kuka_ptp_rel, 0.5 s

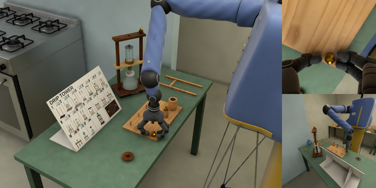R joints 90 5 -128 112 -54 -13 -8, 518 73 17, 0 -1 -100, -94 -35 1, 35, tips 0 -30 158, 15 28 160, -15 28 160. Torso joints 747. Base. Camera 11 1191 1136, 38 -73 -57, -89 -46 0

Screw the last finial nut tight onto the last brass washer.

PTP_REL {A1 -0.28, A2 0.01, A3 -0.03, A4 -0.18, A5 0.00, A6 -0.16, A7 -0.15}
GRIP(35.5)
